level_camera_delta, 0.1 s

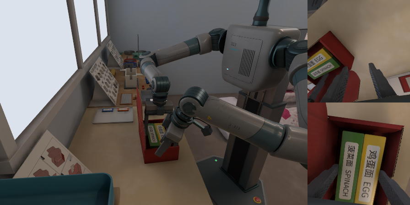R 25 565 796, -5 100 0, 99 4 17, 99. L 36 471 566, -32 90 31, -32 20 -92, 50. Base. Camera 644, 1 45 89, 100 -1 0

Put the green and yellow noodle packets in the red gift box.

R496547499499500499460 L500500500 B500500500
